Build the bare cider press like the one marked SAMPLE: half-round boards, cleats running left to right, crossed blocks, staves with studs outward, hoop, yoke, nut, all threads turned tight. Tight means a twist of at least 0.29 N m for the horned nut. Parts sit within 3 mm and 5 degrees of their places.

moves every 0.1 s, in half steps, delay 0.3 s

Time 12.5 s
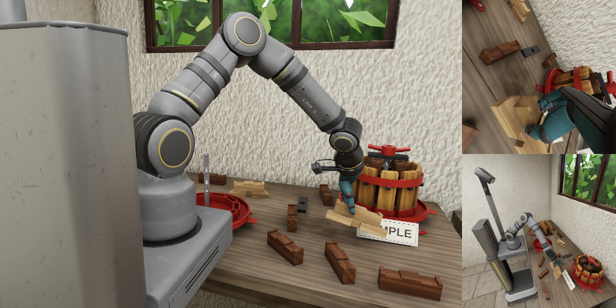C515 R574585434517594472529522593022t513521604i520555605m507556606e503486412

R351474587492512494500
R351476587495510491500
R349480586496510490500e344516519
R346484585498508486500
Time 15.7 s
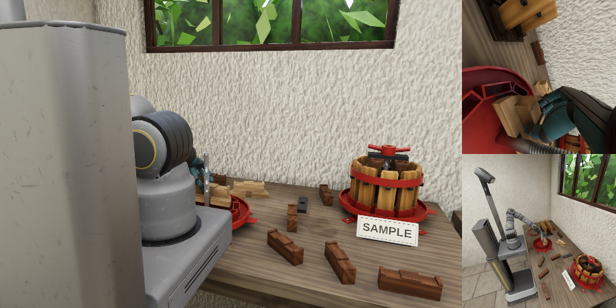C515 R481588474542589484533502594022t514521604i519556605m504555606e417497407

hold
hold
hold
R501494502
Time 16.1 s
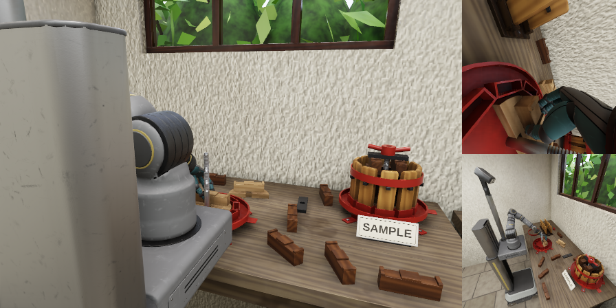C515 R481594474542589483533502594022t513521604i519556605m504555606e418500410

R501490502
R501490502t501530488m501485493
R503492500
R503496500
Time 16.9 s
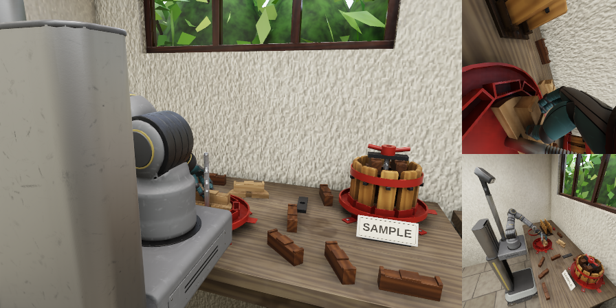C515 R481593474542589483533502594022t511521604i519555605m506556606e418499410

R500498500503502497500
R500500500
R502500499503502497500
R503500500
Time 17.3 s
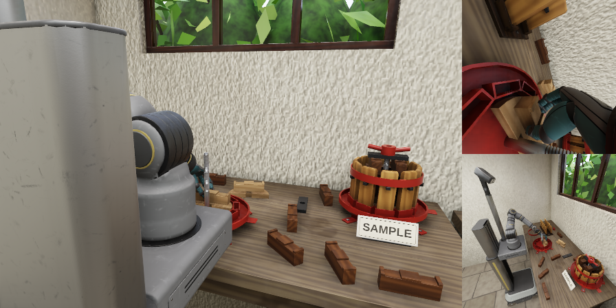C515 R481593474543589484533501594022t511521604i519555605m506556606e417499410

hold
R501498502500502500500
hold
hold
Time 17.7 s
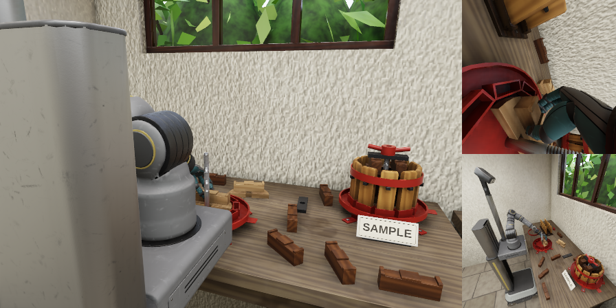C515 R481593474544589485534500594022t511521604i519555605m506556606e416502409

R503504500
R503510500
hold
R502504499502500499500
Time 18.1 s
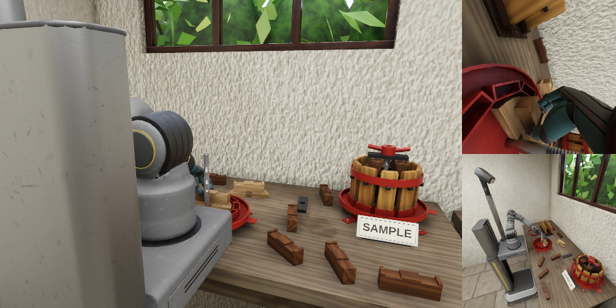C515 R481593475544589484535499594022t511521604i519555605m506556606e415502408

hold
Rt504530488i499485495
hold
hold
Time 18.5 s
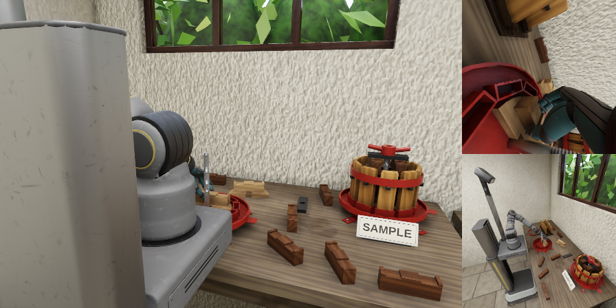C515 R481595474544588485535499594022t511521604i519555605m506556606e415503409

R501500502498502501500
hold
R501500502500504500500
R501500502500504500500
hold
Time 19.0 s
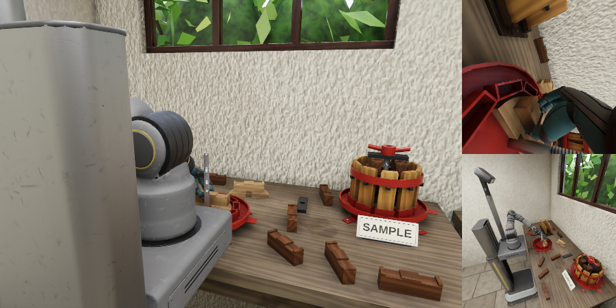C515 R481594474544588484536499593022t512521604i521555605m506556606e414504409

hold
hold
Rt503523493i498489497m499488495
Rt501508498i499496499m499496498
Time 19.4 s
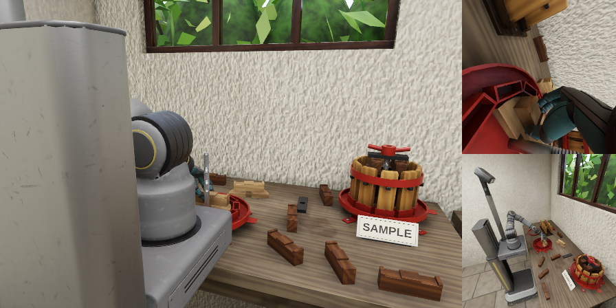C515 R481594474544588484537499593022t512521604i521555605m506556606e413505408

Rt500499500i500501500m500501500
Rt500499500
Rt500499500i500502500m500502500
R503496500t500499500i500503500m500502500
R503478500t500496500i500506500m500506500
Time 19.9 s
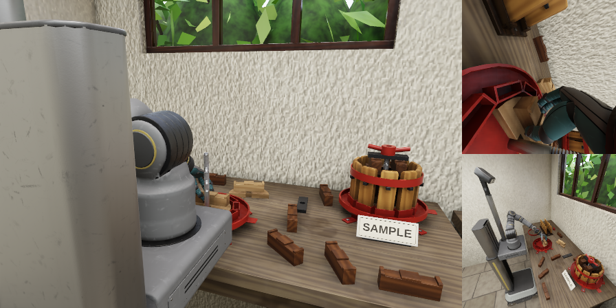C515 R481595475544588484537499593025t512519604i521556606m506557606e413505408

R503456500t501494500i500507500m500507500
R501440504498502501500t501496500i499505500
R506436513498502504500t501500500i499501500m500501500
R511448541497502515500t500498500i499504500m500503500
R525466568497500527500e571446563
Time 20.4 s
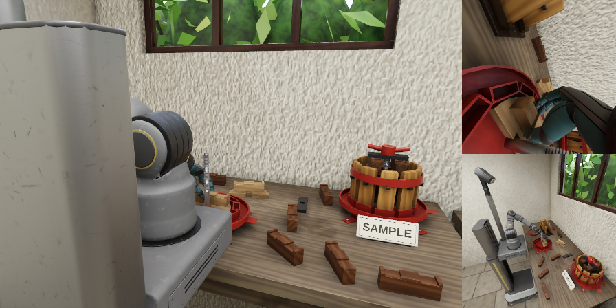C515 R481591475544589484537499593034t512515605i521562606m506562606e413504407

R549486593496496541500e626430600
R573496603498492549500e673430612
R588502601503486556500e704440601
R595502595509482556500e705468581
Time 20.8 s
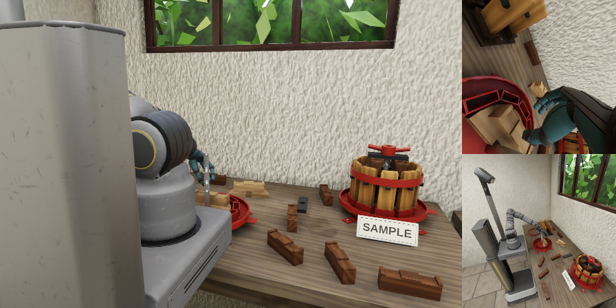C515 R482582480537591482538503592041t512513605i520566606m506566606e418497409

R597506588513480555500e692504566
R607516587521478558500e690544560
R618526591529476565500
R617536584534480563500
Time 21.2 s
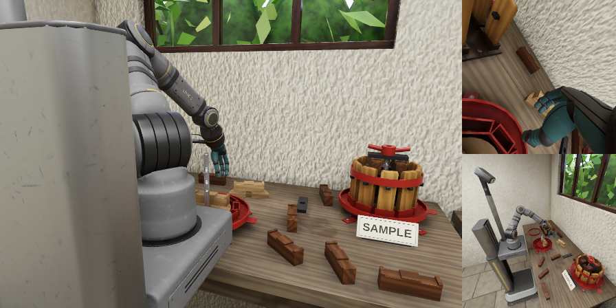C515 R492583495513597481531514594043t512512605i520567606m506567606e449488427

R604540568531484558500
R571546545524490540500
R541548523515494524500
R516536510508498512500
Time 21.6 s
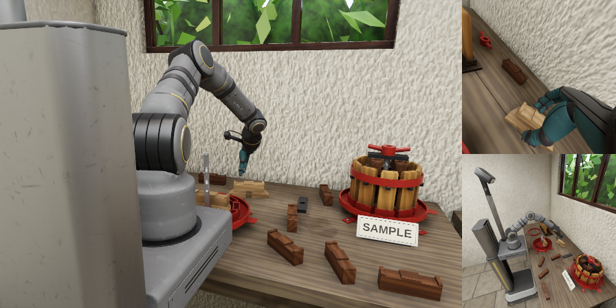C515 R512587513476597494512509599043t512512605i520567606m506567606e481500437

hold
R501506502
hold
hold
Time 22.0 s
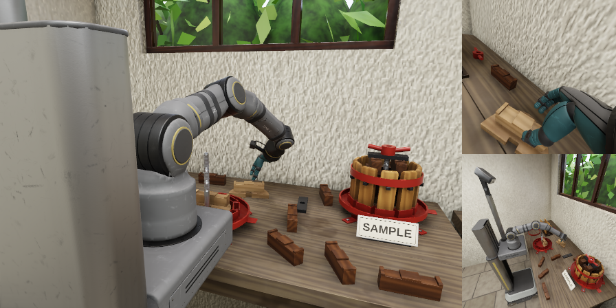C515 R521594519459591502506500600043t512512605i520567606m506567606e496517438

hold
hold
R499498498
R497498500
hold
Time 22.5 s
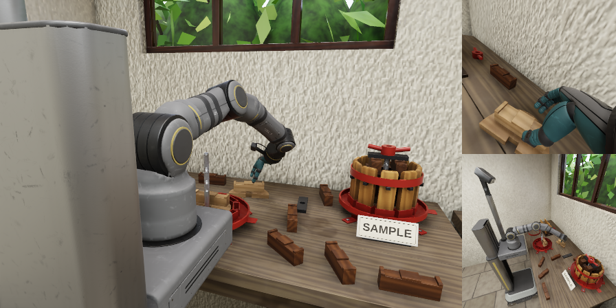C515 R521595519458591503506500600043t512512605i520567606m506567606e497519438

hold
hold
R502516499
R500530497t500504500i500497500m500496500
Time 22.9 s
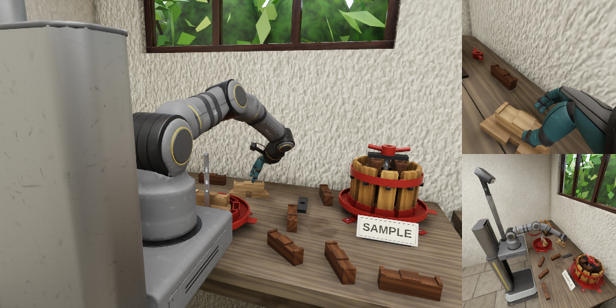C515 R521595519458591503506500600043t512512605i520567606m506567606e496518438

R500544497t500506500i500495500m500494500
R502542499i500495500
R502530499t500505500i500494500m500494500
Rt500504500i500494500m500494500
Rt500504500i500494500m500494500
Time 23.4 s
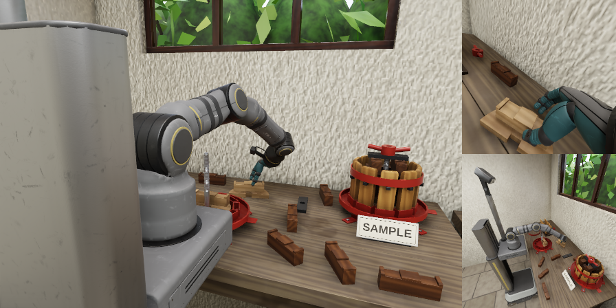C515 R521599519458591503506500600038t512514605i520565606m506564606e497521439

Rt500504500i500494500m500494500
Rt500499500i500494500m500499499
Rt501507498i500497499m499496498
Rt502519494i499492497m499491496
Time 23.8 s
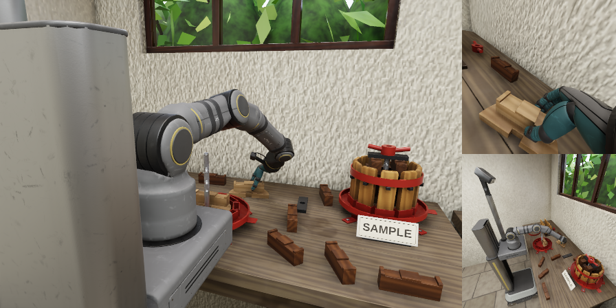C515 R521603519458591503506500600027t513519605i520558606m506558606e498524439

Rt503531489i498488495m499486494
Rt503531488i498486495m499485494
R500496500
R499480498501498502500t503530488i498486495
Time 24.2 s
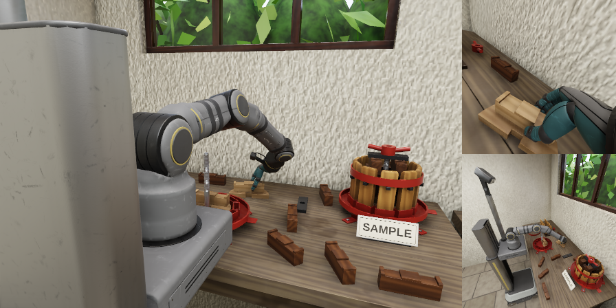C515 R521603519458591503506500600023t513520604i520556605m505556605e498524439

R493462495501494502500
R474446485503482503500
R452438472502468506500
R426432458505450509500e479446497
R408430445505434512500e478450496
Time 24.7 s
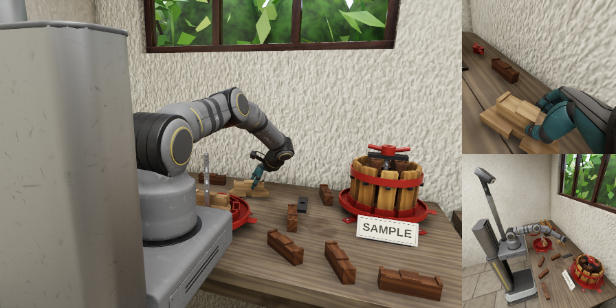C515 R520602519458591503506500600022t512521604i520555605m504555605e498522438

R393432434505422512500
R387438428503416513500
R385446425502414511500
R388454422502414509500
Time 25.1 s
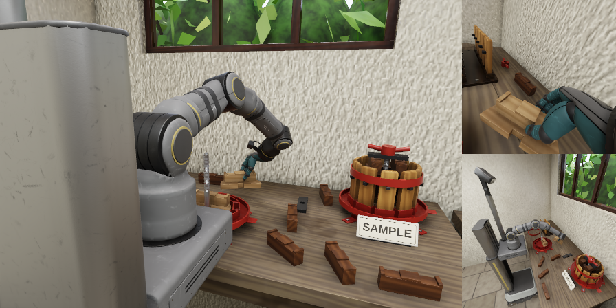C515 R509590512454589494480497598022t512521604i519556605m504555605e495513438

R392464419501412507500
R398472416502410506500
R408480415502410506500
R417486416504408505500e444482506
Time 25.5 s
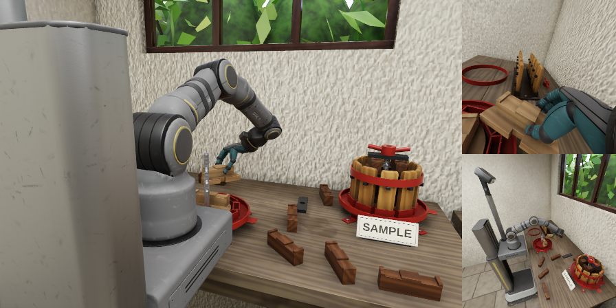C515 R490580499458587473436492577022t512521604i519556605m504555605e490505437

R430492416504408502500
R442496418504406499500
R459500419504406499500
R473504423505404496500
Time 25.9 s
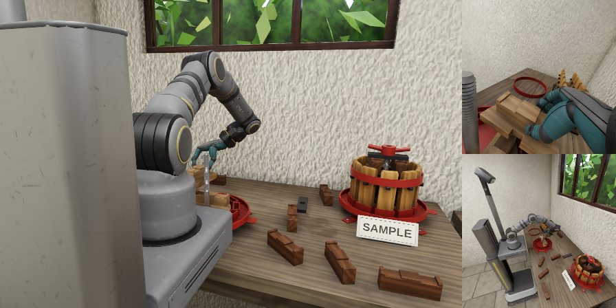C515 R474576484475586457406489533022t512521604i519556605m504555605e482501437

R487508427505404496500
R499512432507404496500
R510516436507404496500e449474481
R520520440510406496500e449470475
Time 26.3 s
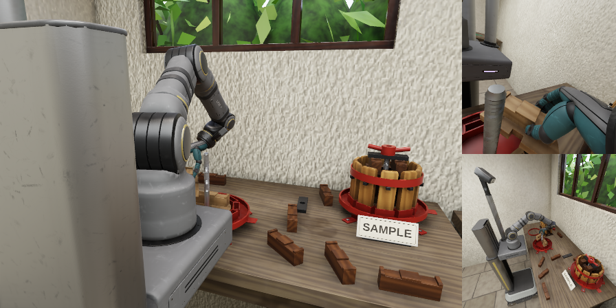C515 R466577470501588453403490478022t512521604i519556605m504555605e473498437

R528522450509410495500t502530488i499485495
R531524463510420496500
R531526484509440498500
R525524502504462499500
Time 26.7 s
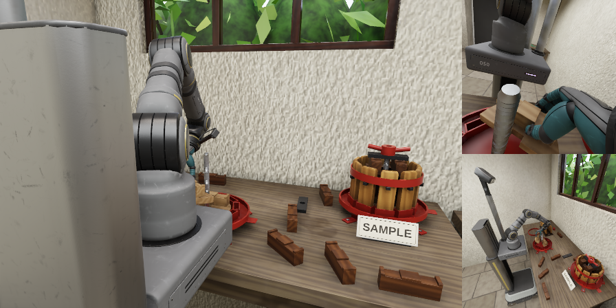C515 R468580459527590466430495429022t512521604i519556605m504555605e464493434

R515516508502480499500
hold
hold
hold
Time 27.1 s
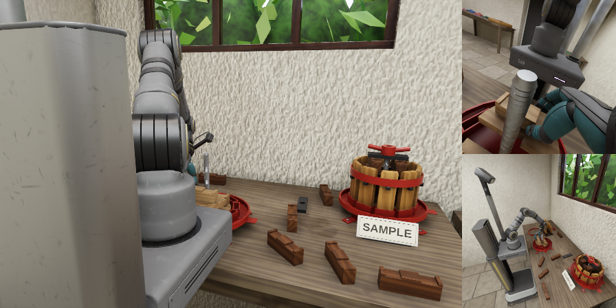C515 R473584456539591484462500407022t511521604i521555605m504556606e460490431

hold
hold
R503498500
R504498499
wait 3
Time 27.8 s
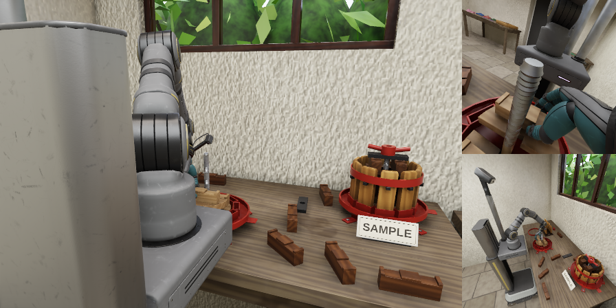C515 R474585456540591485466500406022t511521604i521555605m504556606e460491432

R503502503502502499500
R505506506500506497500
R507508508500506497500t505530488m500484493
R507508508500506497500
R505508506
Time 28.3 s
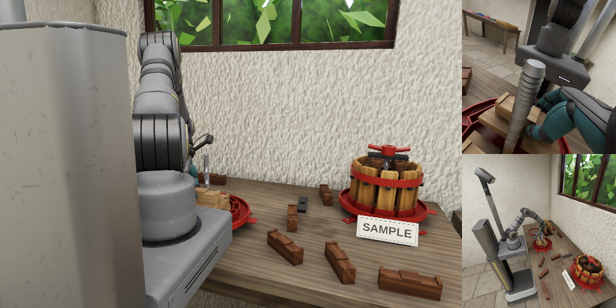C515 R474585456540591485466500406022t511521604i521555605m504556606e460491432

R504512505
R503522503500502500500
R501532502
R500538500i497484494m500485493
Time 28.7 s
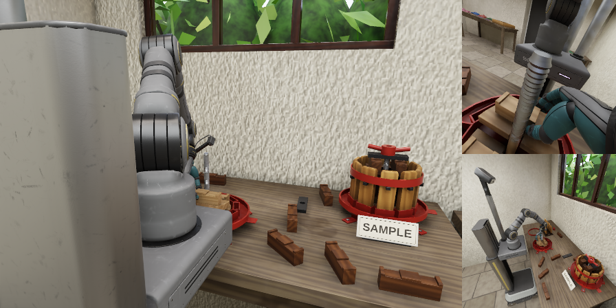C515 R475587458541590484462501407022t512521604i521555605m505556605e460493434

R502536499
R502522499
R502510499
hold
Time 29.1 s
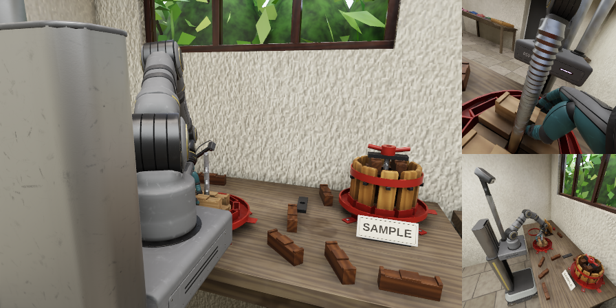C515 R475592458541590484461501408022t512521604i521555605m505556605e460496436

hold
Rt502516496i499492498m499493498
Rt499500500i500500501m500500501
Rt500499500i500501500m500501500
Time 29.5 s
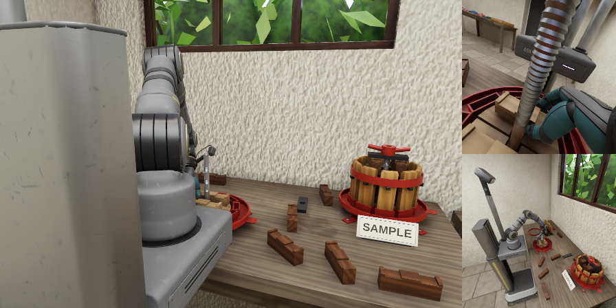C515 R475595458541590484461501408022t512521604i520555605m507555605e460498437

Rt500499500i500502500m500502500
Rt500499499i500502499m500502499
R501496502t500498500i500503500m500503500
R503480500t500494500i500507500m500507500
R503464500t500496500i500506500m499506500
R502450499
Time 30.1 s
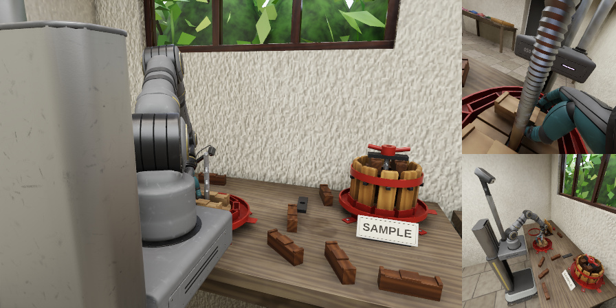C515 R475595458541590484461501408027t512518605i520557605m507558606e460498437

R500442497502500499500
R490438488504500499500t500501500e490454464
R485438476509500498500t501498500i500503500m500502500
R496442459513504500500m500503500
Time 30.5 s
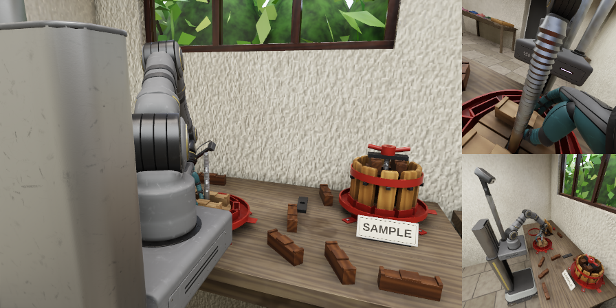C515 R475590458541590484461501408038t512514604i520564605m506564605e461495435

R519450446517510501500
R550464438517518504500
R574476436514524504500t500499500
R603492435508530503500
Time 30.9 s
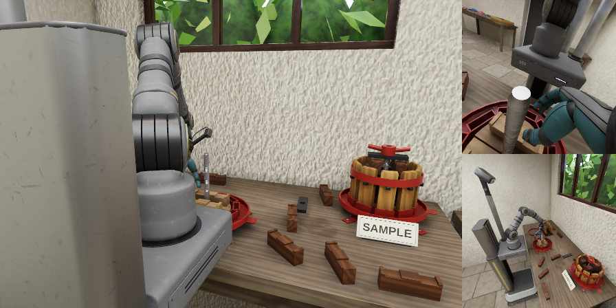C515 R473580455542590488461506408040t513513604i520566605m506566605e459486427

R624506435504536505500
R639526438498544504500
R646542442493548504500e562534544
R648556448487550503500e573560566
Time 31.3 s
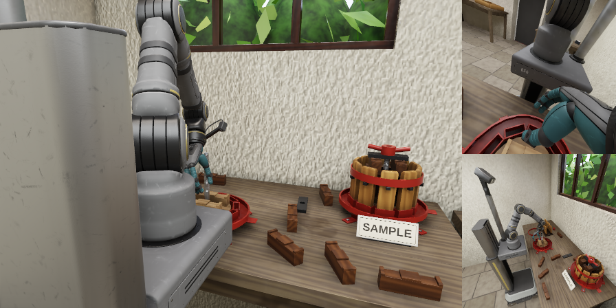C515 R484575444538592491450513415043t513512604i520567605m506567605e466476417

R645564454484548506500
R635568460484544506500
R616568466487538506500
R581562477491526502500
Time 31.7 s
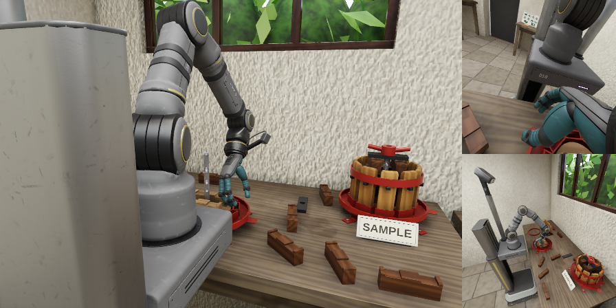C515 R509581434532592479428509431043t513512604i520567605m506567605e476481422

R546554486496516501500
R519534494
R504516499500502500500
R501504502
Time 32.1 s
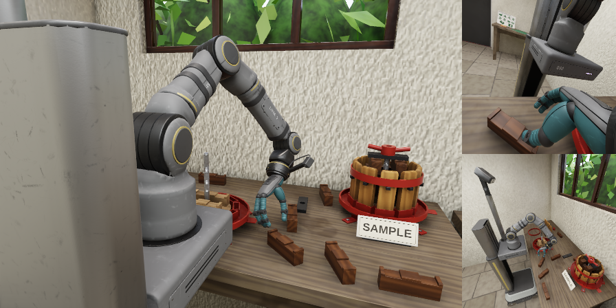C515 R529593427521591464413500451043t513512604i520567605m506567605e493496431

hold
hold
hold
hold
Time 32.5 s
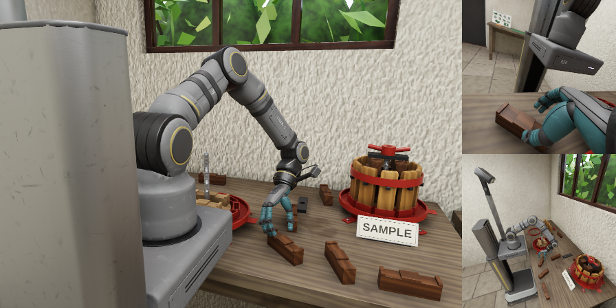C515 R531597426520591463412500453043t513512604i520567605m506567605e496501432

hold
R498498501
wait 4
R502516499
R500532497t500503500i500497500m500497500e517518501
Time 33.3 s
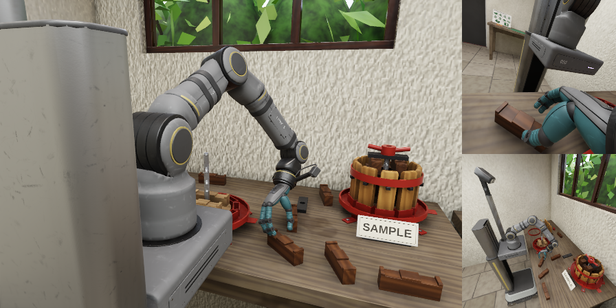C515 R531597426520591463412500453043t513512604i520567605m506567605e496500432

R500544497t500505500i500495500m500495500e521526503
R500542500m500495500
R500530500t500505500i500495500m500495500
Ri500495500m500494500
Rt500504500i500495500m500494500
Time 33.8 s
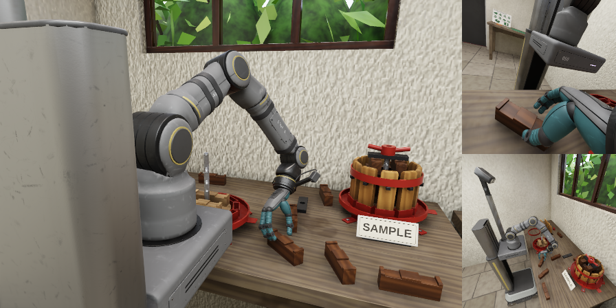C515 R531601426520591463412500453039t513513604i520565605m506565605e498503432

Ri500495500m500494500
Rt500504500i500495500m500494500
Rt500499500i500495500m500499499
Rt500506499i499498499m499497498
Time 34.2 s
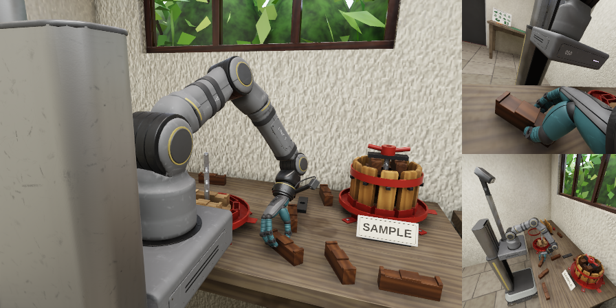C515 R531605426520591463412500453028t513518604i520559605m506558606e499505432

Rt501519495i498494498m499492496
Rt503530490i498489496m499487495
R500496500t503530488i498487495m499486494
R497476503500502500500t503530489i498485495m499485494
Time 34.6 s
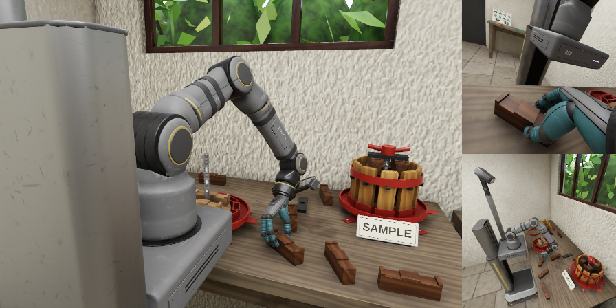C515 R531605426520591463412500453026t513517605i521555605m506556605e499505432

R490452506
R468420515503508500500
R442396524506512500500
R417378535508516501500
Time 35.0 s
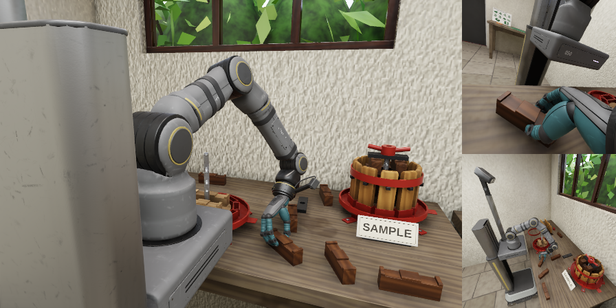C515 R531605426520591463412500453022t513521604i520556605m505555605e499505432

R403372541508518501500
R397372546508520501500
R394374549507522502500e435428437
R391380552507524502500e439440439
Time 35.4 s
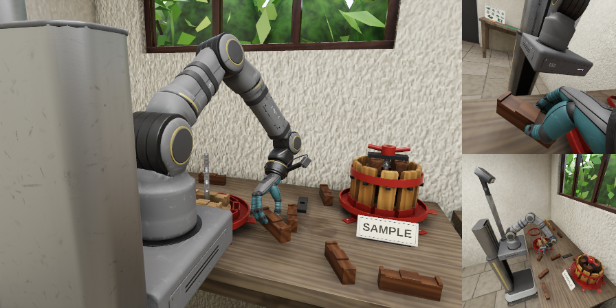C515 R523588430518592465409502458022t513521604i519555605m504555605e492491427

R391386555507524502500
R397400555506524500500t502529488m501486494
R407416554506522500500
R415436555503522500500
